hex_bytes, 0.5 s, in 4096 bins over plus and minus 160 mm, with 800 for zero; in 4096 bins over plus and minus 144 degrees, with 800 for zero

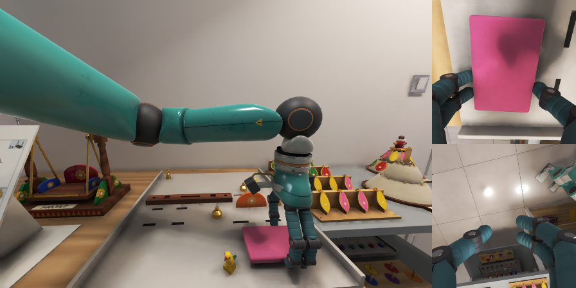R 466 -42 -207, 0 100 2, -100 0 9, 29, tips 0 -24 145, 12 23 146, -12 23 147. L 136 241 247, 0 100 0, -3 0 100, 72, tips 0 44 145, 12 -45 147, -12 -45 147. Base. Head 46 11. Camera 285, 0 20 98, 100 0 0

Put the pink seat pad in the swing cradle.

800800800800800800C38800800800800800800800800800A518934EE8008008008D0800800800800800800800800800800800800800800
